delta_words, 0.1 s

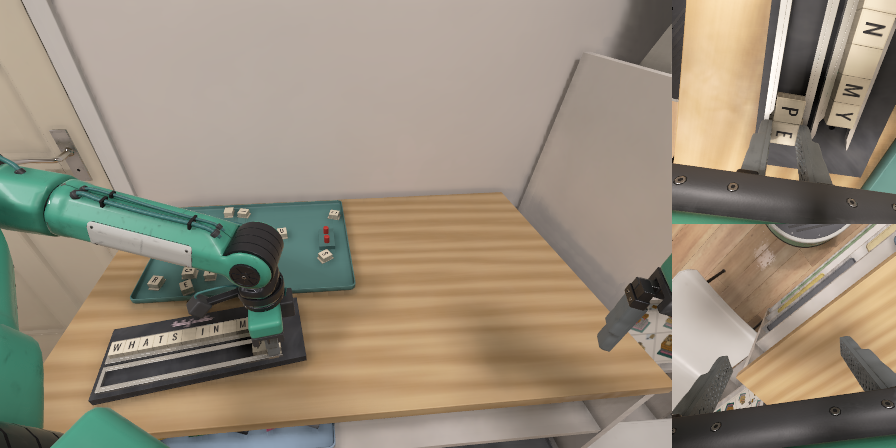R 360 326 186, 0 100 0, -91 0 42, 110. L -113 517 331, 1 100 0, -22 0 98, 25. Base. Head 25 38. Camera 556, 0 61 79, 100 0 0

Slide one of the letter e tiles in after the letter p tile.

R left 1 tipaway 0 L left 22 down 2 near 5 tipaway 0 close 25 B500500500 E500500
